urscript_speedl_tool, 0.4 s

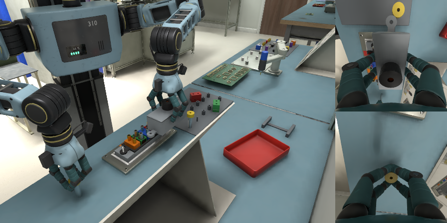R -244 449 397, 0 100 0, 89 0 -46, 0, tips 19 -3 130, 19 4 130, -19 7 130, -19 -5 131. L -8 385 607, -1 100 0, 79 0 -61, 52, tips 18 33 131, 19 -34 131, -19 -35 131, -19 33 131. Base. Camera 508, -1 53 85, 100 2 0

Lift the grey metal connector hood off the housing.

speedl(in_tool([0.001, 0.001, 0.000, 0.00, 0.00, 0.00]), a=5) # right
rq_move(255) # right
set_thumb([0.000, 0.000, 0.000]) # right
set_index([0.000, 0.000, 0.000]) # right
set_middle([0.000, 0.000, 0.000]) # right
set_ring([0.000, 0.000, 0.000]) # right
speedl(in_tool([0.203, 0.177, 0.001, 0.00, 0.01, 0.00]), a=5) # left
rq_move(172) # left
set_thumb([0.000, 0.000, 0.000]) # left
set_index([0.000, 0.000, 0.000]) # left
set_middle([0.000, 0.000, 0.000]) # left
set_ring([0.000, 0.000, 0.000]) # left
set_base([0.000, 0.000, 0.000])
